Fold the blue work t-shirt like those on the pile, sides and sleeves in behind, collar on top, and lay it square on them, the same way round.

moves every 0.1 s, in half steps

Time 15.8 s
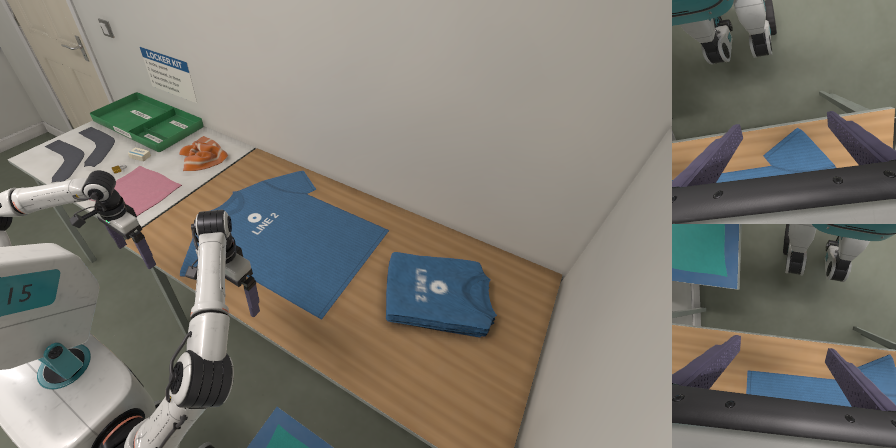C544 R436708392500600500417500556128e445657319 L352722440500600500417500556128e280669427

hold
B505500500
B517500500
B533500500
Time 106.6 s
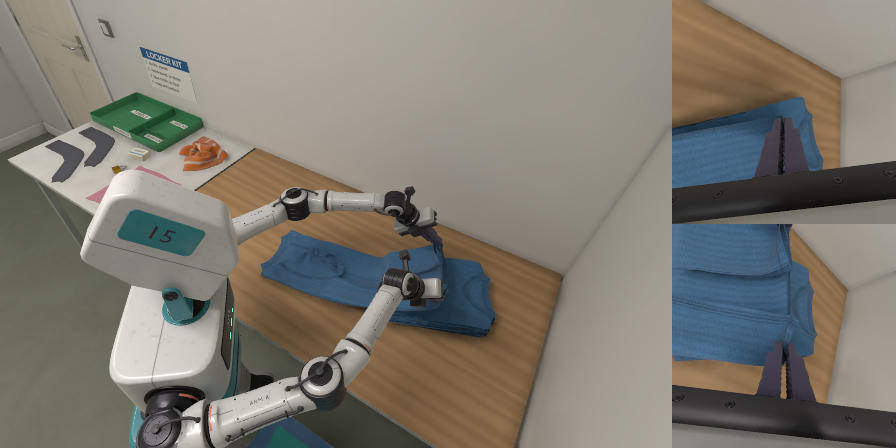C544 R578738415558574533581450471007e494692332 L590738471566574510574437477003e470697472

B510500500
B510500500
B509500500
B508500500
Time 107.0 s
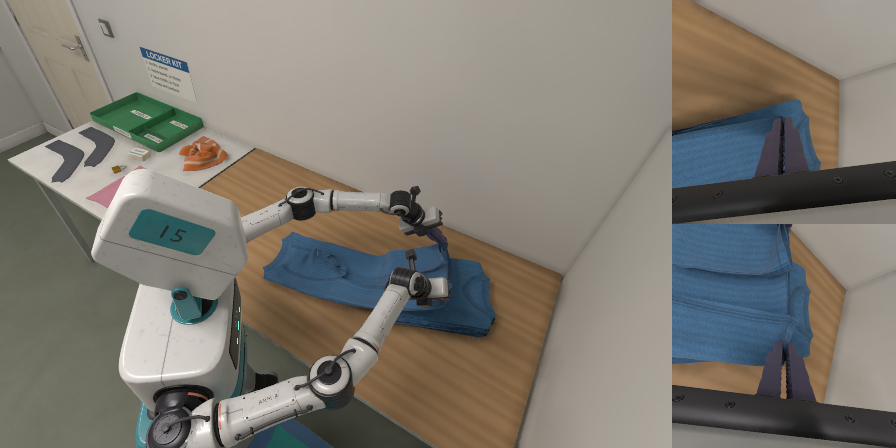C544 R583738415558574533581450471007e498692332 L594738472566574510574437477003e475697472

B508500500
B507500500
B507500500
B506500500
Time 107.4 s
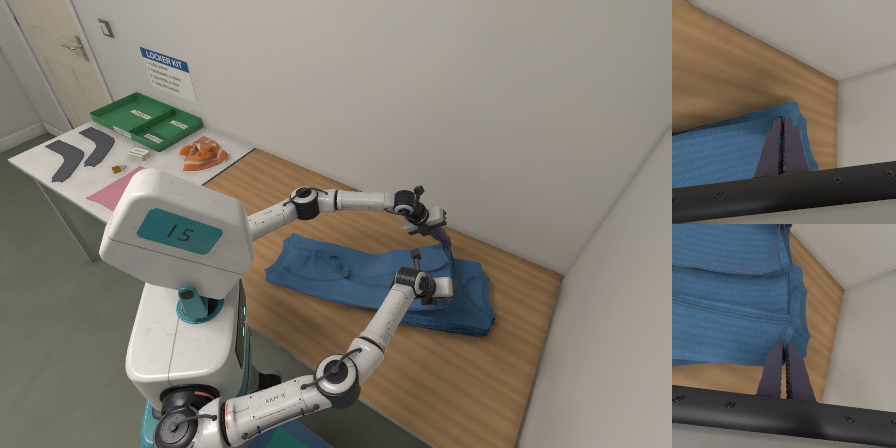C544 R586738416558574533581450471007e502692333 L597738472566574510574437477003e478697473

B505500500
B504500500
B503500500
B502500500
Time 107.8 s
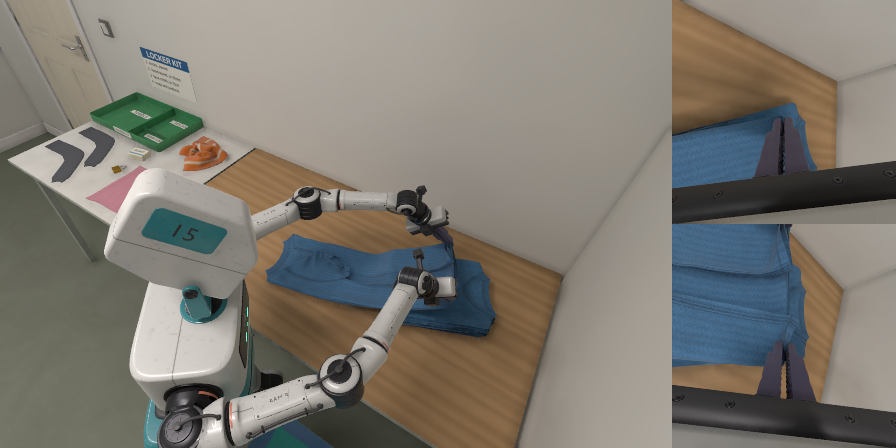C544 R587738416558574533581450471007e504692333 L599738472566574510574437477003e480697473

hold
hold
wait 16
R506500501500500496500 L506500501500500496500
R514500499503500492500 L512500499501500492500
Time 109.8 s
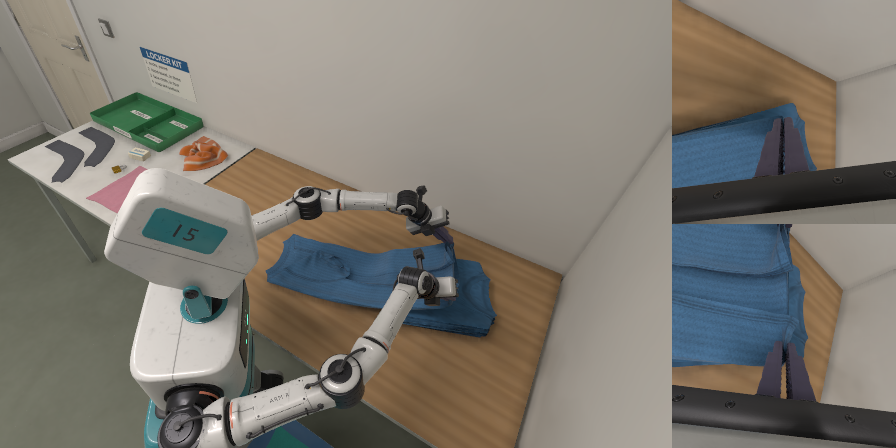C544 R588738416558574533581449471007e504693333 L599738472566574510574437477003e480697473

R524502499505500490500 L522502498501498488500
R532502497507498487497 L530502499502498484500
R538502498508498483500 L534502500502500480500
R540500498508500481500 L534500500502500478500
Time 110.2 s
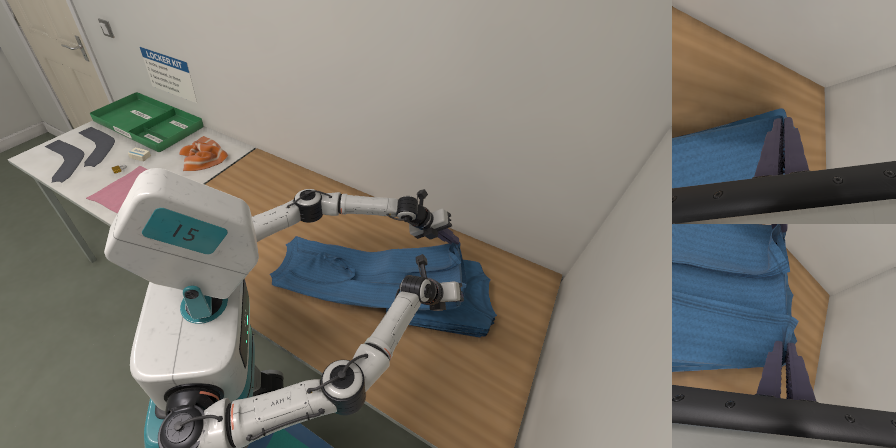C544 R595739416565566537576442469007e505695331 L605739472574566512566429477003e480699473

R540500500508500481500 L534500500502498478500
R540502498508500481500 L536500498502498478500
R541500496508500479500 L536500500502498480500
R540500498508498481500 L536502500504498480500
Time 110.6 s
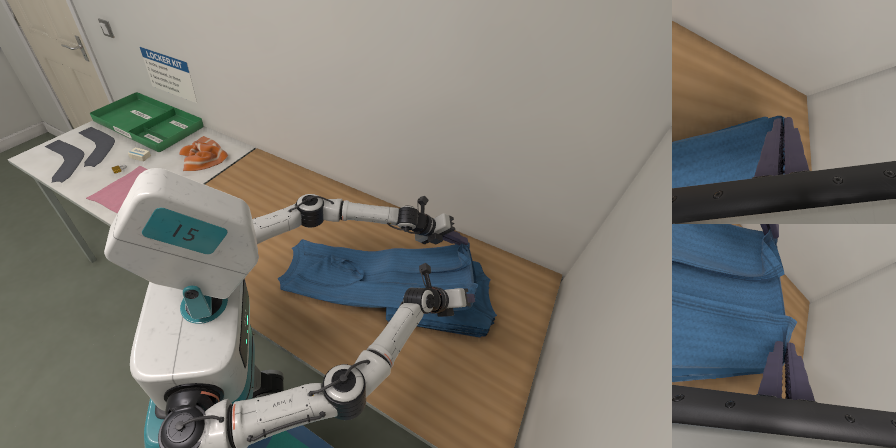C544 R602739415573555540568435466005e505699330 L612739472583555513556421476003e482703471

R540500500508498481500 L536500500504498478500
R540500500510500481500 L536500498502498478500
R540502498508500481500 L536500502502498480500
R536502498508500483500 L532500499502500482500
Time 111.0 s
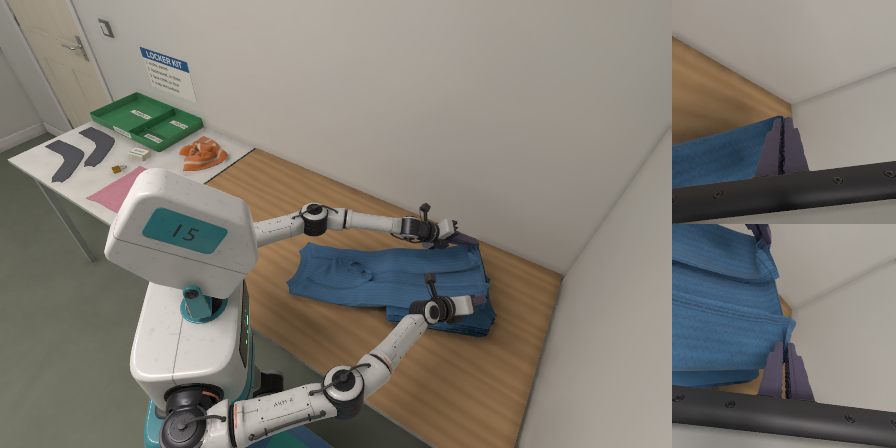C544 R612739415580540545557427462005e505704333 L621739472590540516543413475003e485708465

R528500499505500486500 L524500499502500484500
R518500500503500490500 L516500500501498490500
R508498501
L502498500500500498500
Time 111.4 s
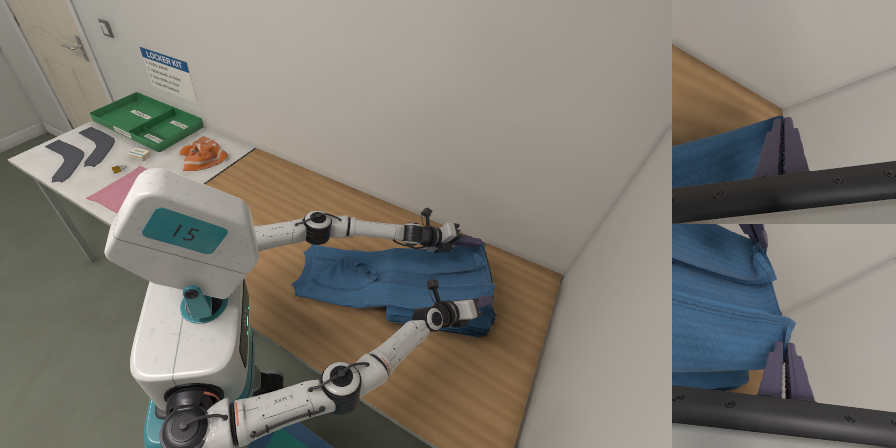C544 R616739415583533546552425460005e503708336 L625739471593533516536410475003e487710460

hold
hold
hold
hold
R502502500 L500502500
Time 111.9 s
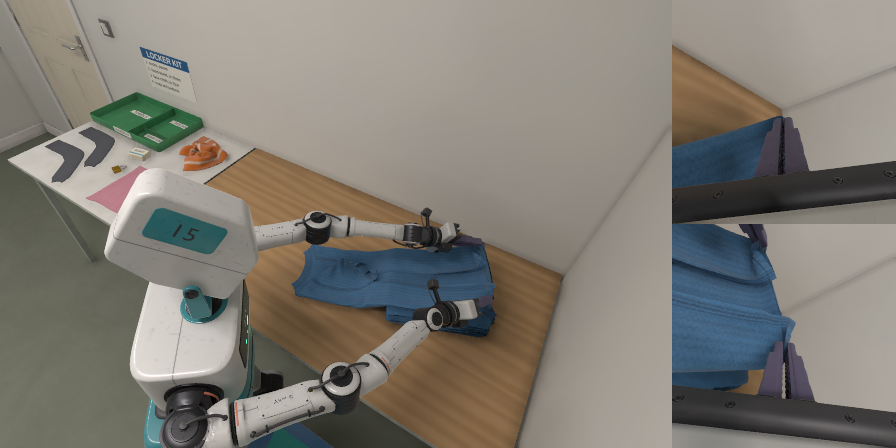C544 R616739415583533546552425460005e503708336 L625739472593533516536410475003e487710460

R502512500e500514502 L500514500e500512498
R500530500e500530500 L502530500e500528498
R502544500e500542500 L502542500e500542498
R502544500e500546500 L502544500e500544500
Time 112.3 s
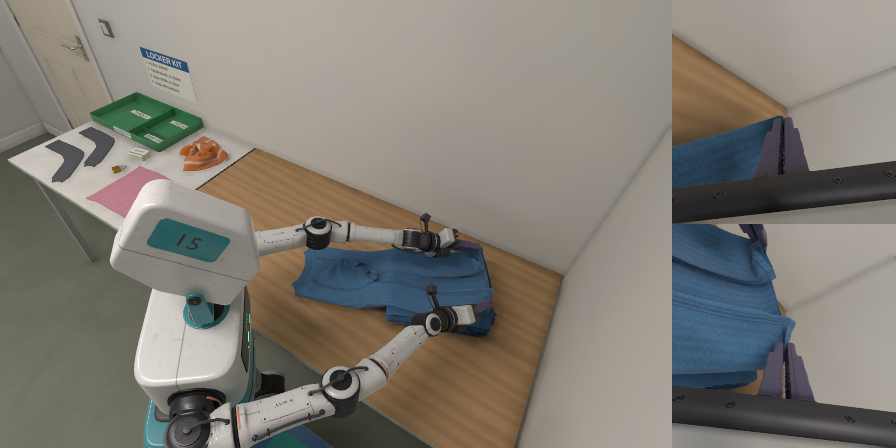C544 R616745415583533546552425460005e503714336 L625745471593533516536410475003e487716459

R500538500e500542498 L500540502e500542500
R500528500e500528498 L500526500e500530500
hold
hold
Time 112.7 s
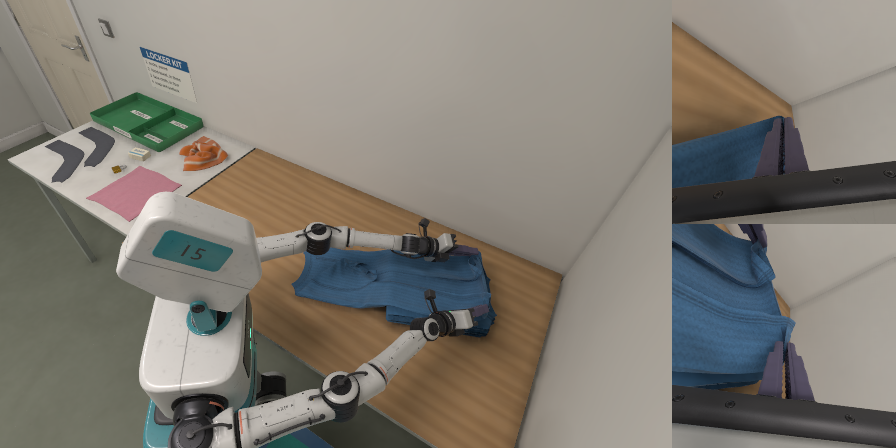C544 R616751415583533546552425460005e503720336 L625751472593532516536410475003e487722460

hold
hold
hold
hold
hold
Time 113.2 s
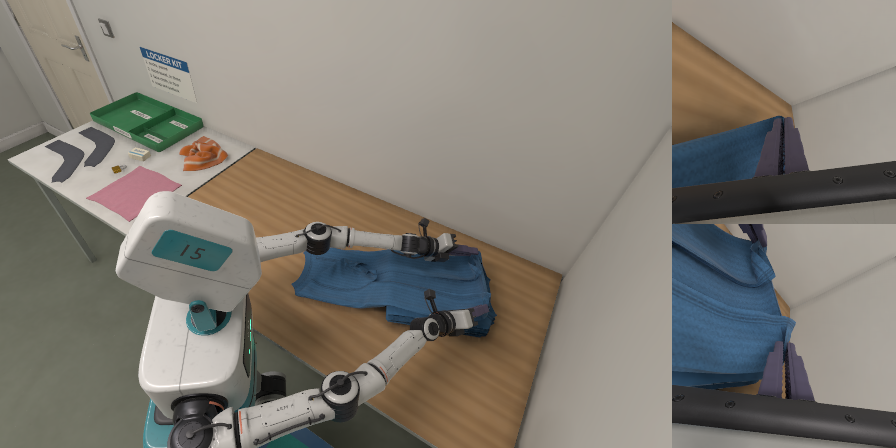C544 R616751415583533546552425460005e503720336 L625751472593533516536410475003e487722460

R501502494500500500508 L498502496
R499502490500500502490 L499502490
R499502486 L499502486502500502500
R500502484498500502500 L500504484
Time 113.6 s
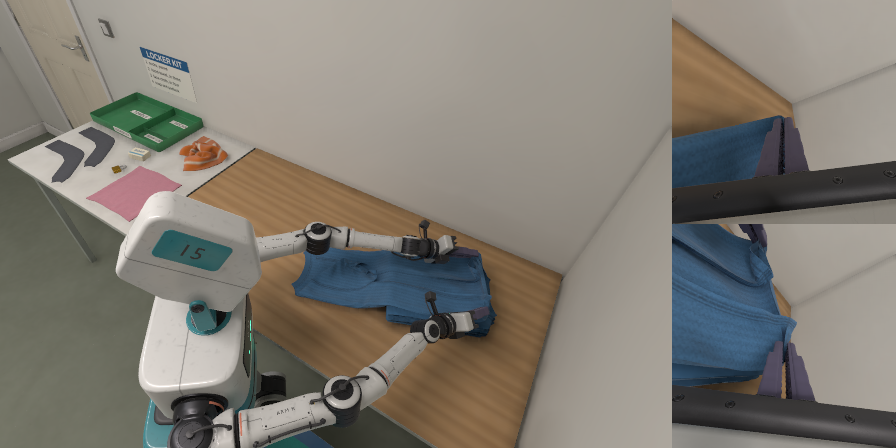C544 R616752413582534546553425460006e504719333 L624752470593533516536410475003e487722460

R500504484498500504500 L499504486500500502500
R499504488500500504504 L499504488498500502510
R499502494 L499500494500500502505
R500500498498500500515 L498500498500500500517
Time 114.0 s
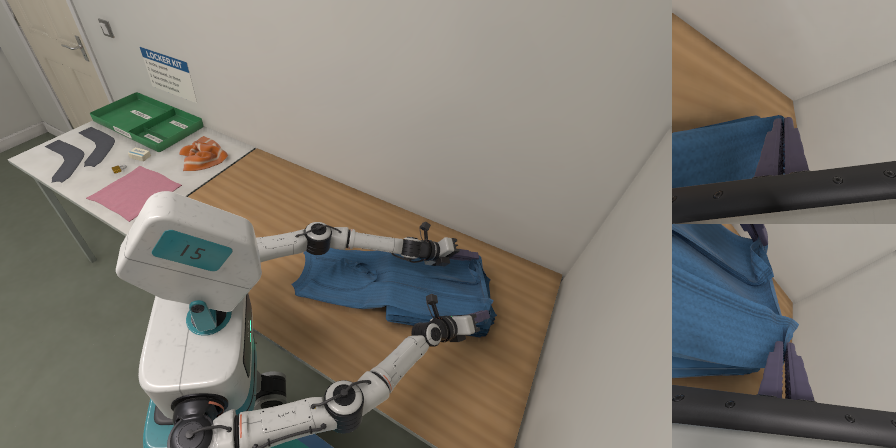C544 R616752410582536546555426461005e505718330 L624752467592535516538411475012e487722459

R500498500498500500500 L498500500500500500500
R498498500500500502527 L500500502500500502524
L500496500
R498498502500500500508 L498498500500500502516
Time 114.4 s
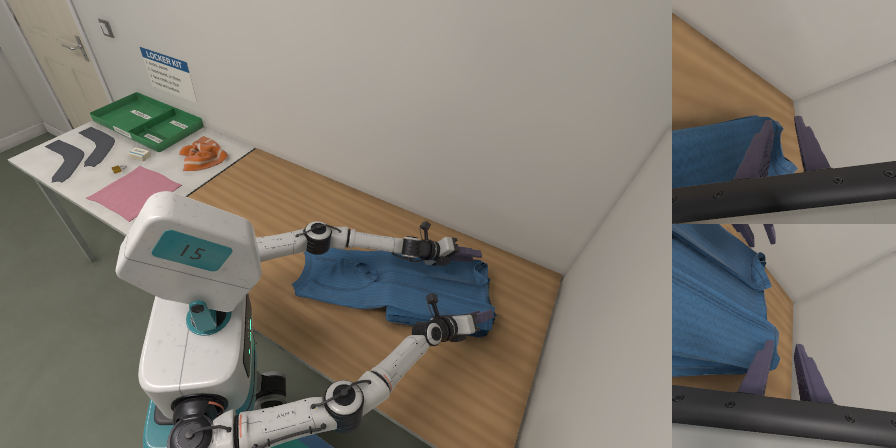C544 R616752410581537545555426461040e505718330 L624752467592535516539411475039e487721460

L498500502
R500498500498500502500 L498498502
R496494500497502506500 L496494502500500504500
R492486501495502510505 L492486501497500510505
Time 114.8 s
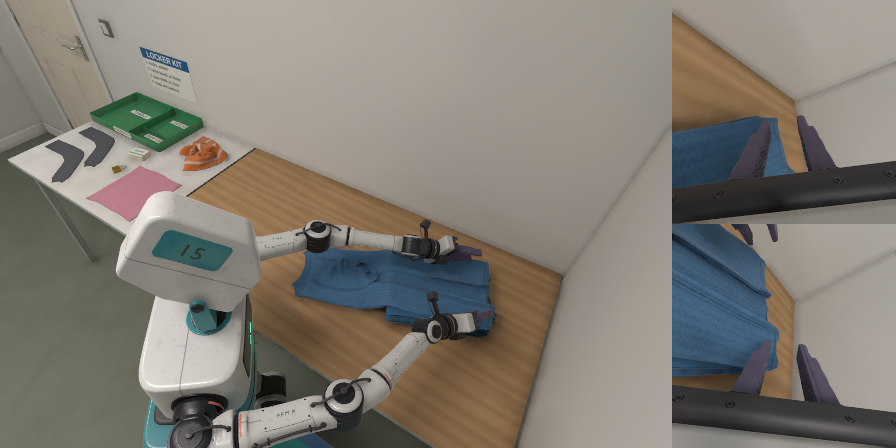C544 R615751410581540544557427462045e505717330 L623751468591538516541412475045e487721460

R484474502490500515500 L484474502496500518500
R476468501488500521500 L476466503495500524500
R467464505488500523500 L470464503495500526500
R463464506488500523500 L465466504495500526500
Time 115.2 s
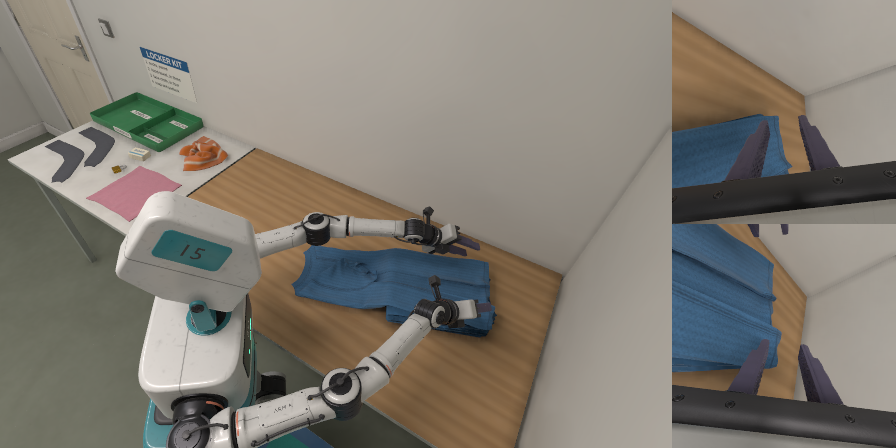C544 R609744411573555540567433468045e504709333 L618744468583553515555420478044e487713461

R459464506488498521500 L459464508495500526500
R455464507490498519500 L455462509495500524500
R451462507490500519500 L451462511495500524500
R447464508488502519500 L446464514495500524500
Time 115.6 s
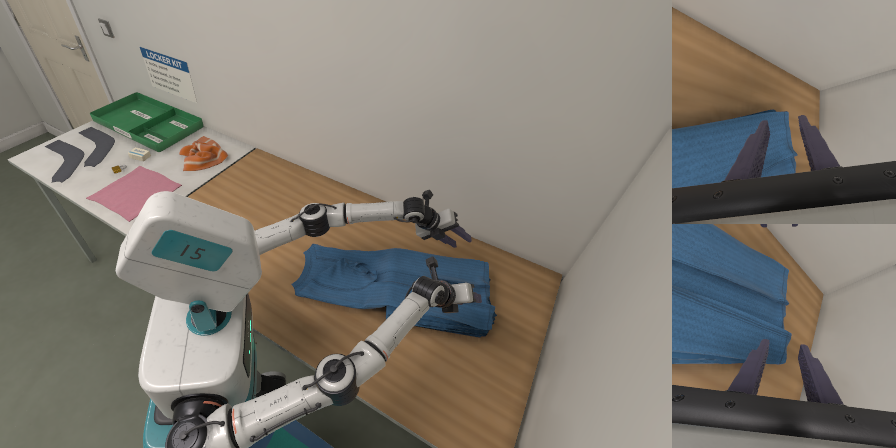C544 R599735413564568536577442473045e502701338 L607735471572568513569430480044e485705463

R443464508488500519500 L444464514495500524500
R443466508490500519500 L444466514496500522500
R453474505492500515500 L454474513496500516500
R465484506495500510500 L467484511499500512500
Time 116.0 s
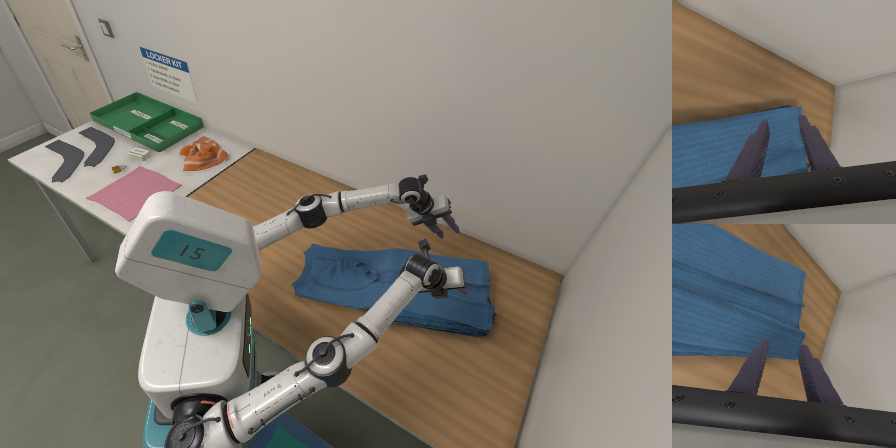C544 R588729415555578531584450477045e497695344 L596729474562577511578440482044e483698465

R484492502 L483492504
R494498499498500502500 L496498500500500502500
R500500498
hold
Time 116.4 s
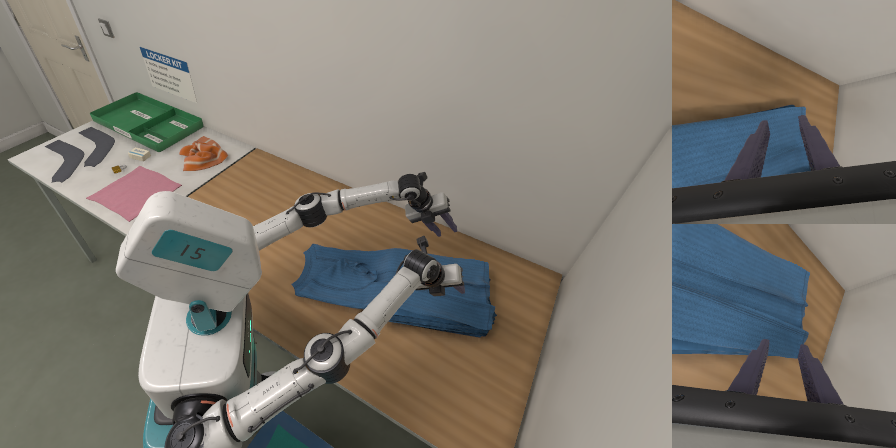C544 R587728415554579530584451478045e496694346 L595728474561579511579441482044e482697466

hold
R496500502 L494500499500502502500
R487500505500498502500 L486500503500502504500
R475500511502496504500 L475498507501504506500
